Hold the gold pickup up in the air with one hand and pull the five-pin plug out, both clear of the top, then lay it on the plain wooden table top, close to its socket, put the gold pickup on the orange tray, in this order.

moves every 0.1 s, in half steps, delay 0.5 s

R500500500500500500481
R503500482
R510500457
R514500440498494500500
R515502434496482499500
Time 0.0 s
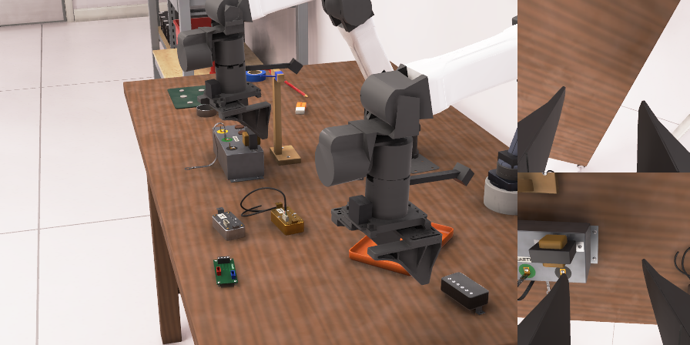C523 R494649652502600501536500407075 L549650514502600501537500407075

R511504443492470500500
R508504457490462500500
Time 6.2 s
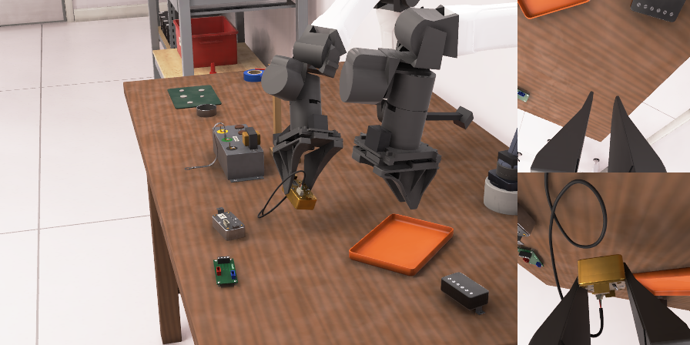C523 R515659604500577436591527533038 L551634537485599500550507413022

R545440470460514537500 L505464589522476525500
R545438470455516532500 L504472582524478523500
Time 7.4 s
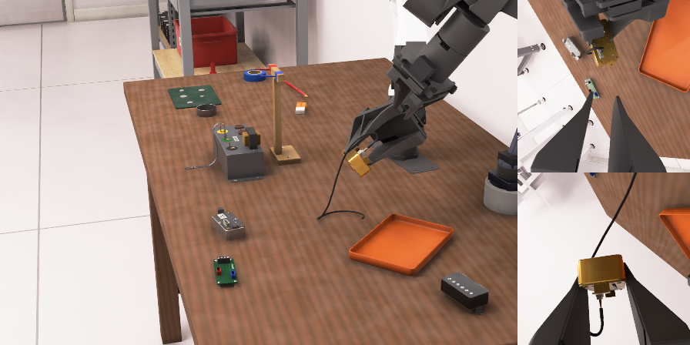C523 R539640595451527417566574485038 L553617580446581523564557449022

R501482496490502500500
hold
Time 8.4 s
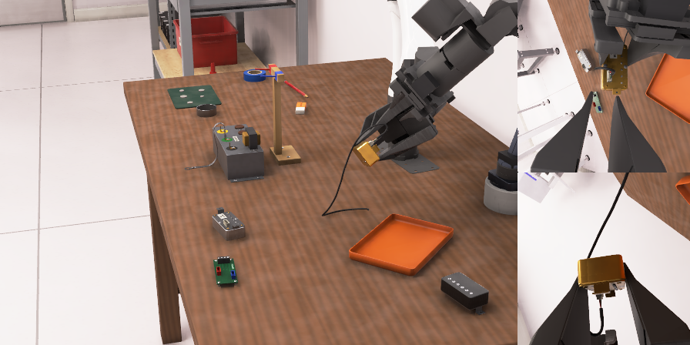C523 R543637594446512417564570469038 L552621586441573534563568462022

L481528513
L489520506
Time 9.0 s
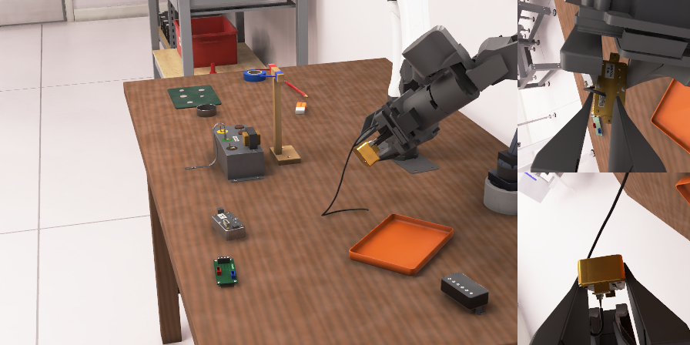C523 R543637594446512417564570469038 L547630590439566544558575468022

hold
hold
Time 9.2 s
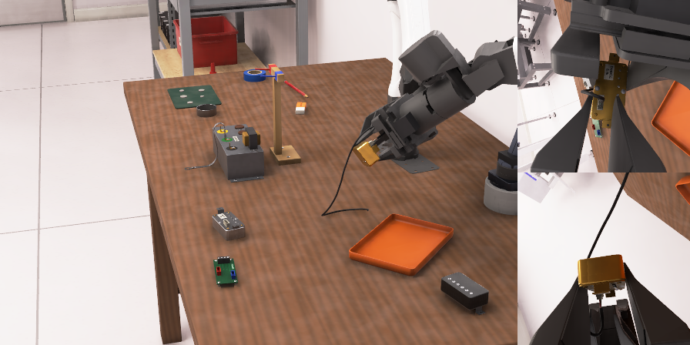C523 R543637594446512417564570469038 L546632590439566544558575469022

hold
R499482496 L504504501
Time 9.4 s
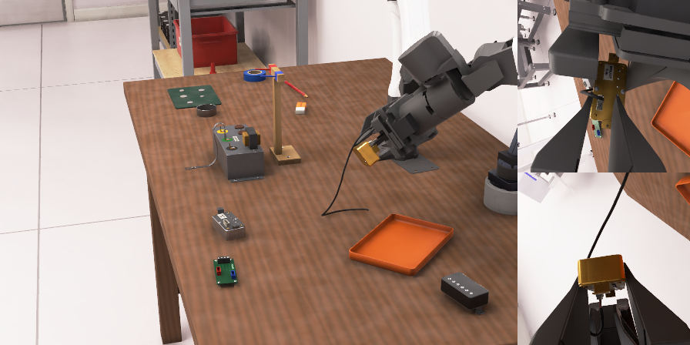C523 R543637594446512417564570469038 L546632590439566544558575469022

R491494504496506501500 L507498505502504498500
R485506513504510503500 L512492511504506499500
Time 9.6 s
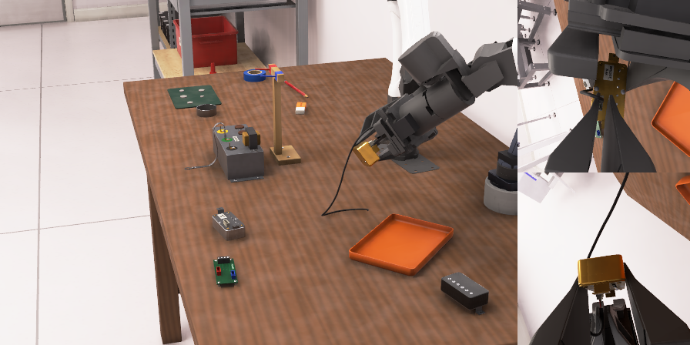C523 R543637594446512417564570469038 L546632590438565544558576469003

R477520522510514502500 L517484518506510499500
R467534534516520503500 L522476521510514500500
R455552552526528505500 L529468528512518500500
R443572570535536507500 L537458538516522501500
R434586589543544508500 L546450544520526502500
R424596605549550510500 L552442549522530502500
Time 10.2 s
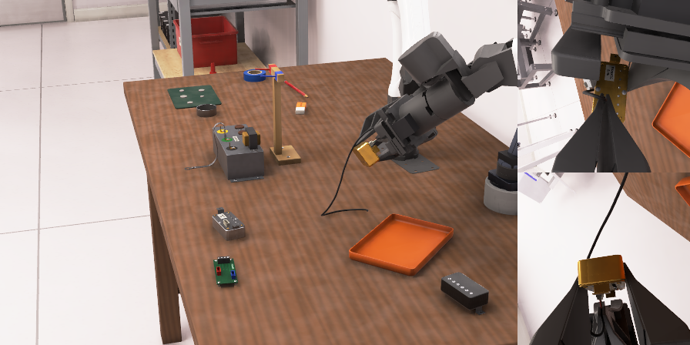C523 R542637594445513418563571469038 L546631591439565545557576469003

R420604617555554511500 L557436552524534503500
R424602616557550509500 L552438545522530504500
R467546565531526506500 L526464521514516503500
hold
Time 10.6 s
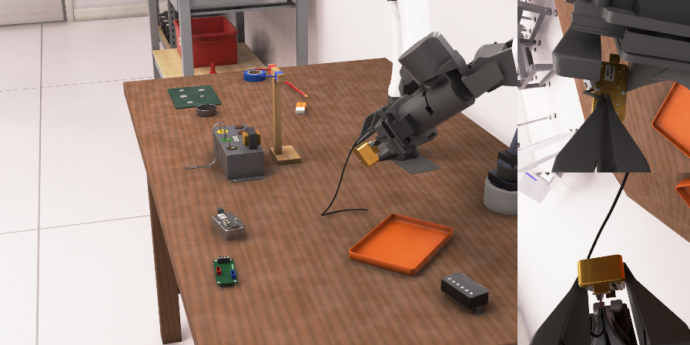C523 R542638594445513418563571469038 L546631591439565545558576469003

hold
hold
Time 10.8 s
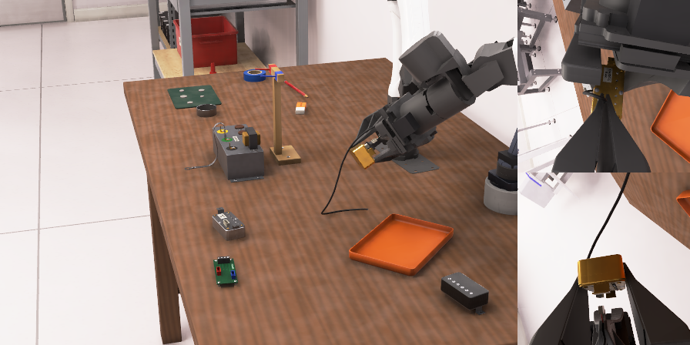C523 R537642599437518424559574469038 L549629594442563551556577469003

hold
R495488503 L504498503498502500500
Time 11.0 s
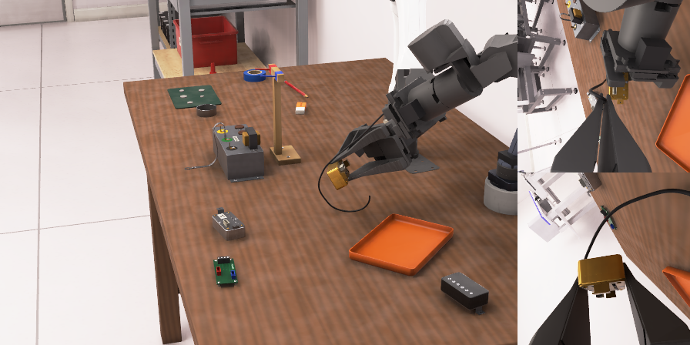C523 R532653609428531438554581477038 L553624597445558560552580469004

R500490510493504495500 L505502497492504498500
R509492518491504486500 L502508490482506497500
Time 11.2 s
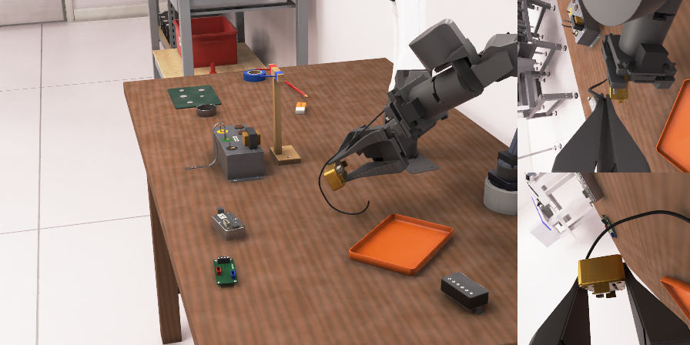C523 R531654611427532440553582478038 L554623598446558561552580470003

R517494528487502475500 L498520487470508496500
R519498536486502469500 L491532486462510495500
R523498539485502462500 L482544488456514494500
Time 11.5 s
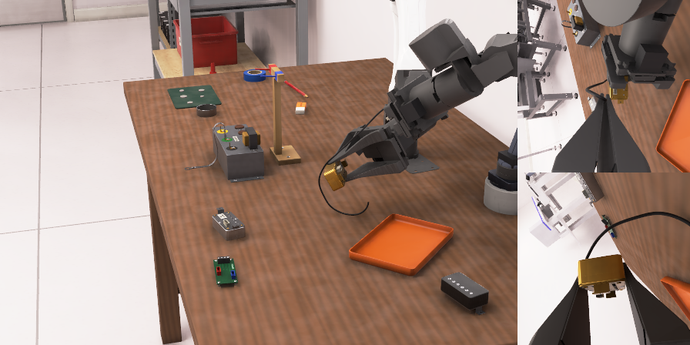C523 R531654611427532440553582478038 L554623598446558561552580470003

R523498537485504460500 L475550493456516494500
R524500535485506460500 L468556498456518494500
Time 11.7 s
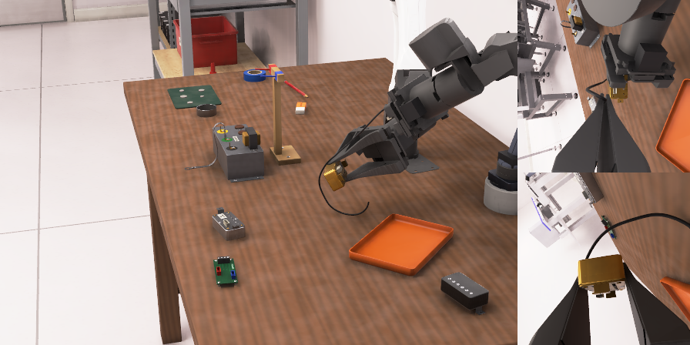C523 R531654611427533440554581478038 L554623597447559561552580468003

R523496529485508460500 L464558499456518494500
R524492525485510460500 L459564500458520494500
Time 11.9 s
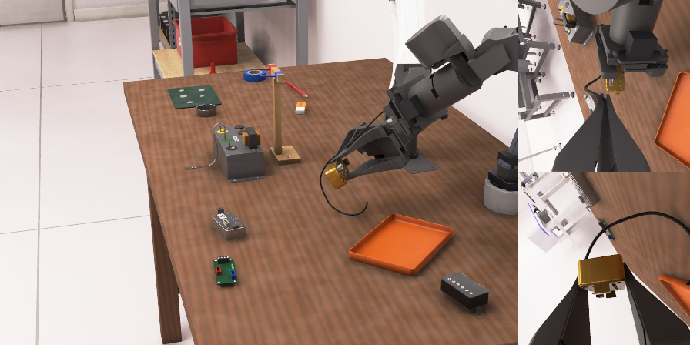C523 R533654613429536440559577476038 L554625596449564557552576461003

R522490521485510462500 L458566504458522494500
R523490519487510463500 L460570506459522492500
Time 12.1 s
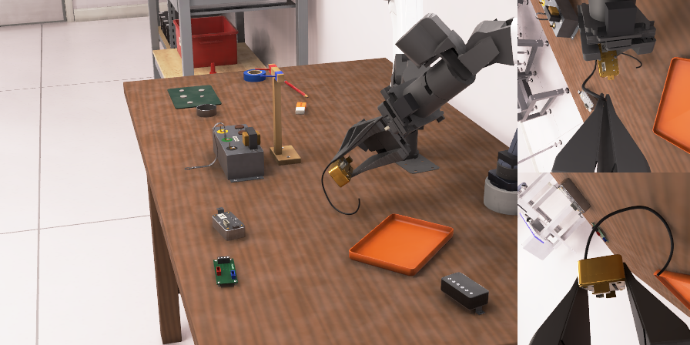C523 R535655617433542439567569474038 L553628595452572551551570450003

R523492517487512463500 L461572511459524492500
R524492515487514461500 L461574513459524490500
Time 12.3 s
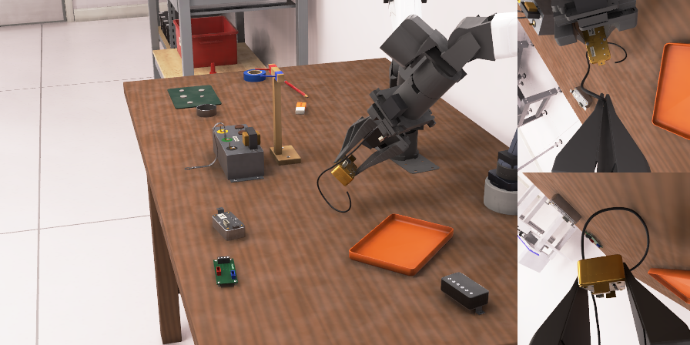C523 R537656621438549439575560472038 L550633595456579543550562439003

R524490513487514461500 L463574513461526490500
R524490511489514463500 L465572512461526490500
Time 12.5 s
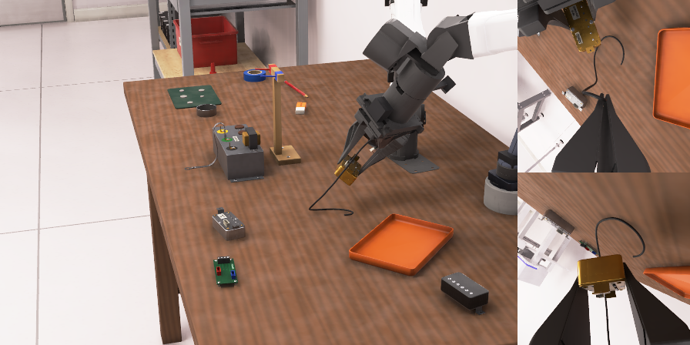C523 R540658625445557439583547468038 L546639595460585533546550427003

R523488509488514465500 L469570512463526491500
R519488506490514469500 L469574514465526489500
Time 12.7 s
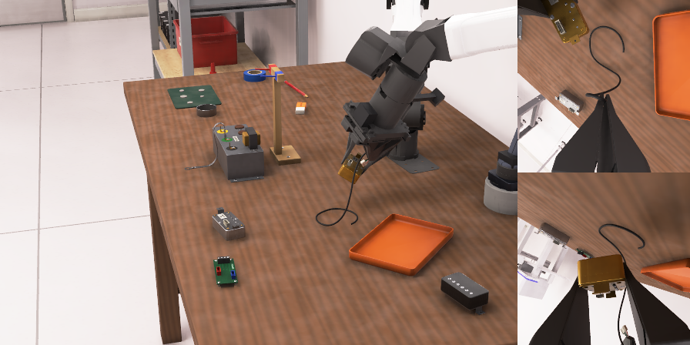C523 R542658627450562439587536466038 L543645595464590525542540418003

R512488502490512476500 L471580515469522490500
R507488497 L477580514479514494500
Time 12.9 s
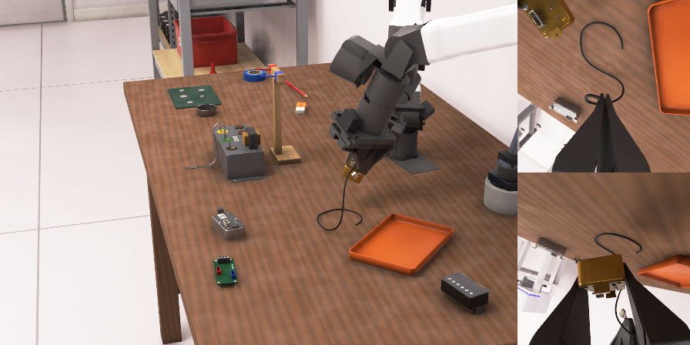C523 R544659629454566440588528463038 L540650596467592519538531413003

R499486494 L486570511489508496500
R496484491492502500500 L490546508
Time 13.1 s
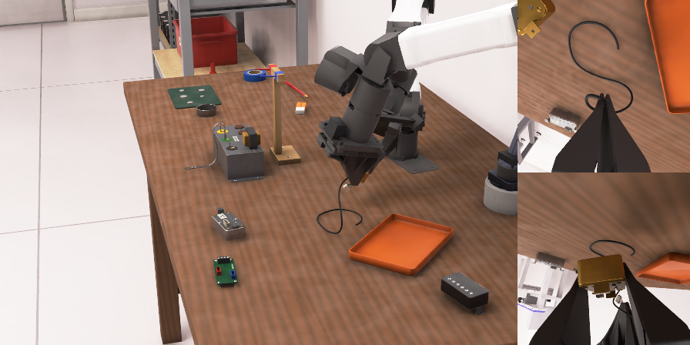C523 R547659631460570441590517459038 L537656597470595510532520408003

hold
hold
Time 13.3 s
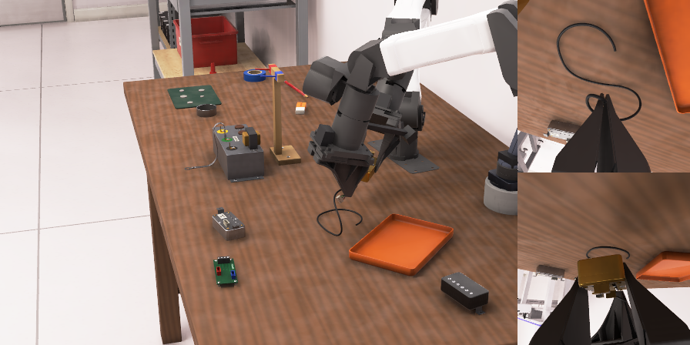C523 R549660632465573442589507455038 L534661598473596502526509404003

hold
L491514504500500502516
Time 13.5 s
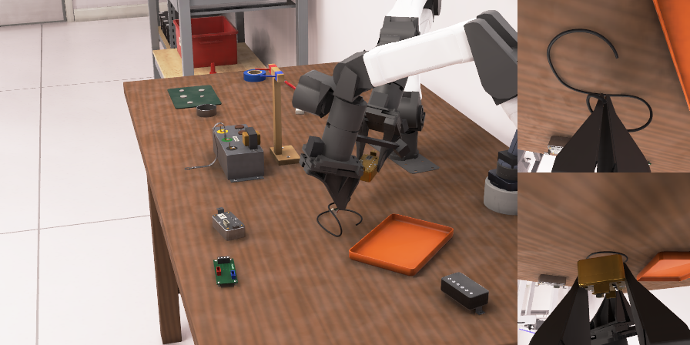C523 R550660633468575442588502453038 L532668599476597496521502402003

L491506504
L493484503
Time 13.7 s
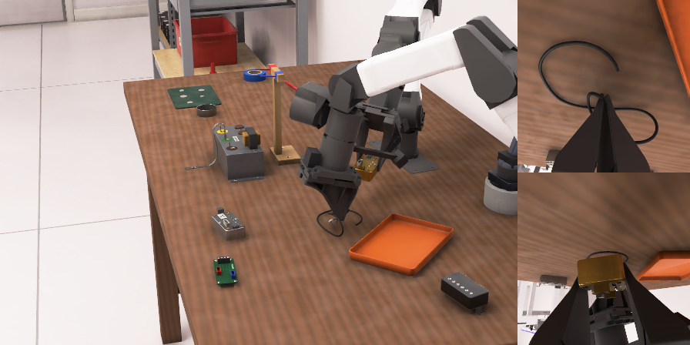C523 R550660633468575442588501452038 L532672600477597495520500402003

R498486487 L494456497
R502486470 L487428475
R504486448 L475406450
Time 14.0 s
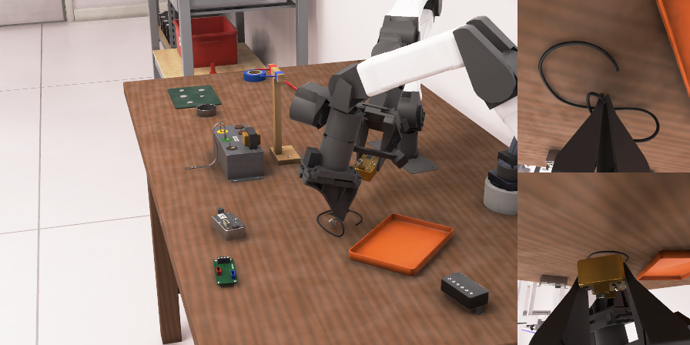C523 R550660633468575442588501452038 L532672600477597495520500402003

R507486422494500499500 L462400421
R509484404 L460410401502500502500
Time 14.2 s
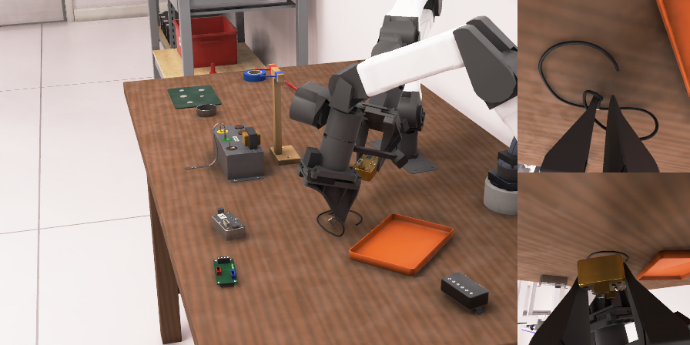C523 R550660633468575442588501452038 L531672600477597495520500402019

R509486392492500500500 L474426385
R512488388492500500500 L488442382
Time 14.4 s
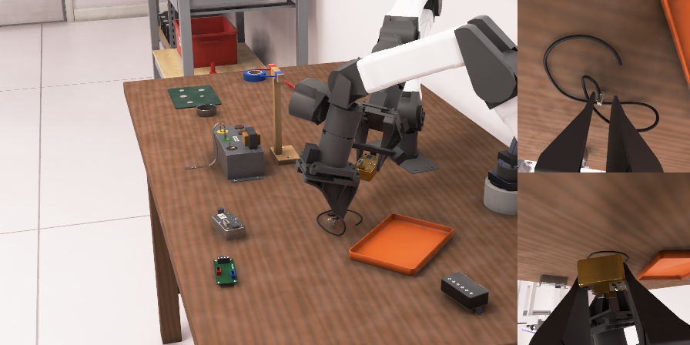C523 R550660633468575442588501453038 L531669600476597495520500402019

R514492389 L500456396
R514496389492500498500 L508470418
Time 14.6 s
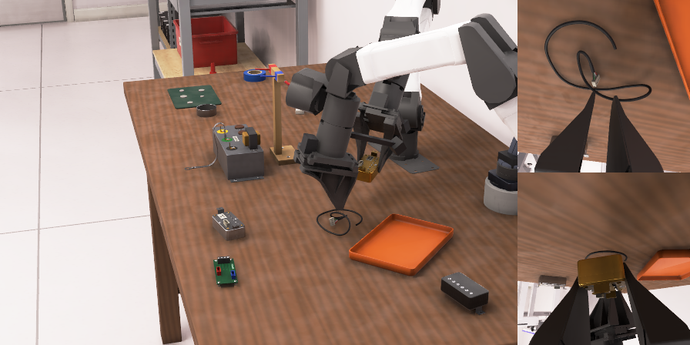C523 R551660631468575442588501452038 L529663597477597495519499402019

R514500389 L511482445
R514504389492502498500
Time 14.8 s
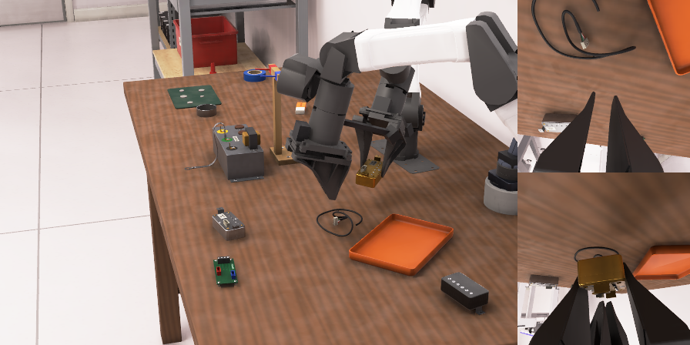C523 R552660624469576443588500452038 L526655589477597495520499402019

R515506391
R516508395
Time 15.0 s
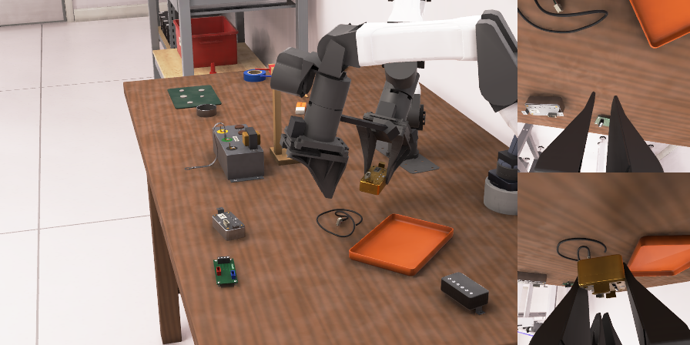C523 R553660615469575442588499452038 L524650578477597495520499402019

R512506409492500500500
R509504424
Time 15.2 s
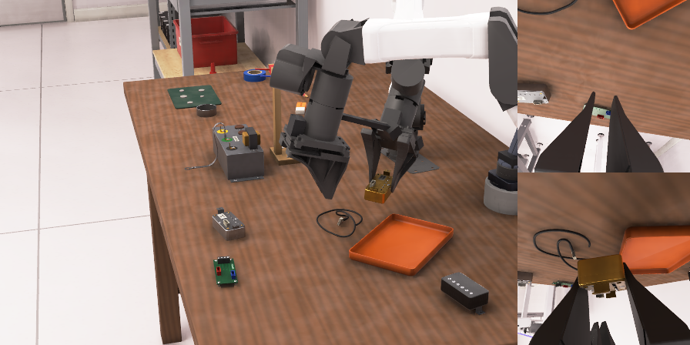C523 R555661605470575441588498453038 L525647569476597495519500402019

R502498449
R500492467
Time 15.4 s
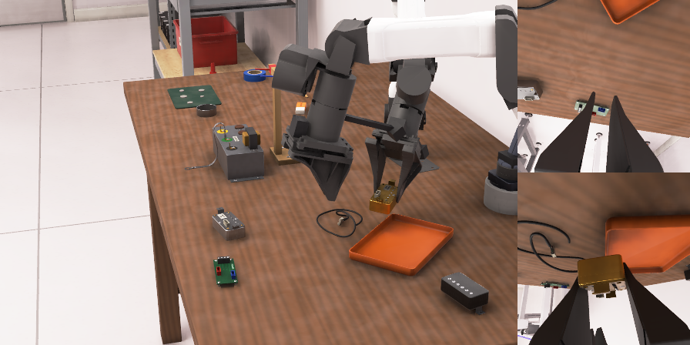C523 R556662598470575441588497452038 L525647567476597495520500402019

hold
hold
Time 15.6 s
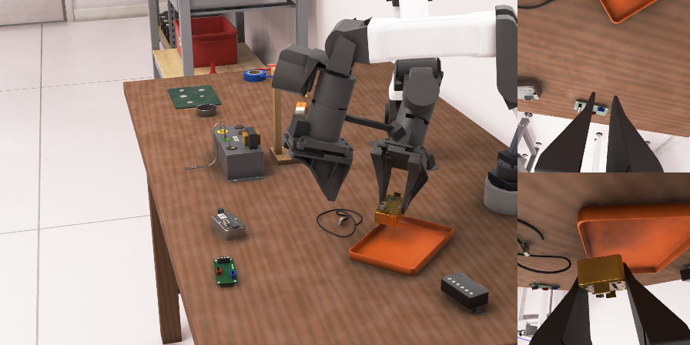C523 R557664590471575441588497452038 L525647567476597495520500402019

R499510484 L503496476
R499534484 L503494452
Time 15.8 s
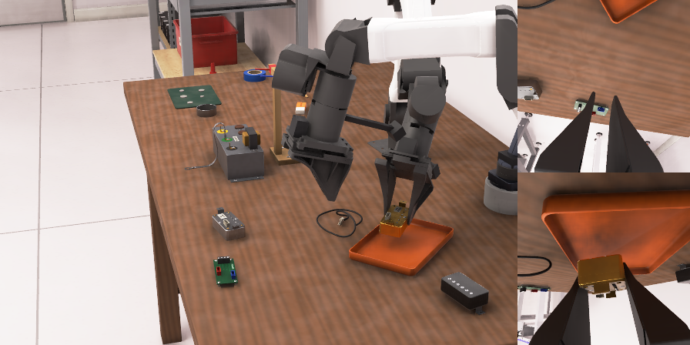C523 R558665585471575440588496453038 L525647567476597495520499402019

R498542489 L503492433
R498532500 L501490431
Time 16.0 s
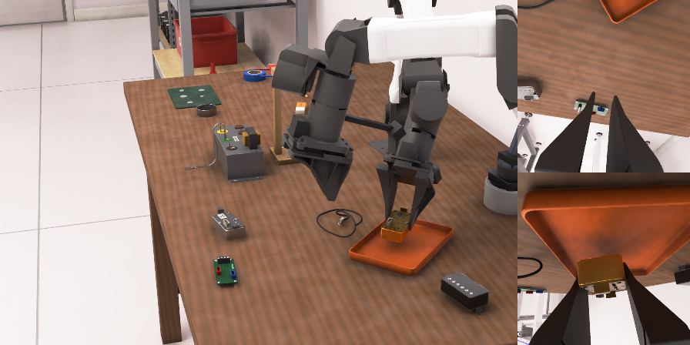C523 R559666583471575441588496453038 L525647567476597495520499402019

R500518502 L501492451
L501494476
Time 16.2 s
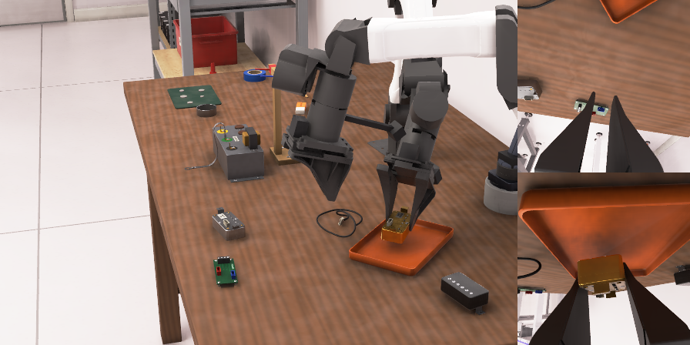C523 R559666582471575441588496453038 L525647567476597495520499402019

hold
hold
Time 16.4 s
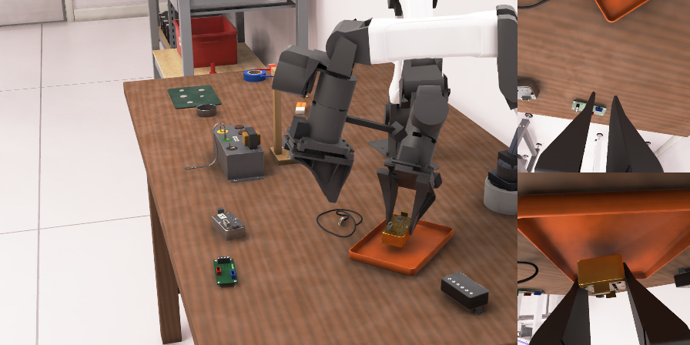C523 R559669582471575440588496453038 L525646564477597495519499402019

R499518514506502501518
hold
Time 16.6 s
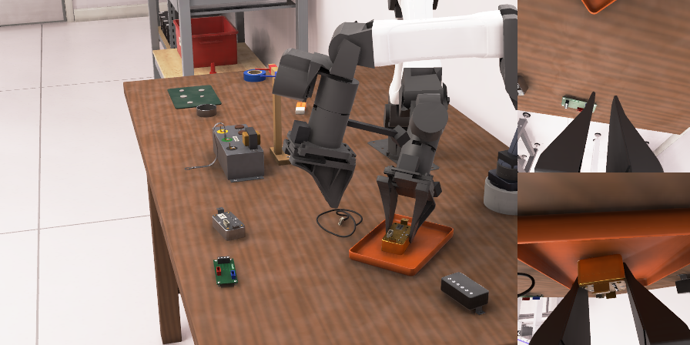C523 R559671581471573438588495453038 L525646558477597495520499402019

R502518513506500499500
hold
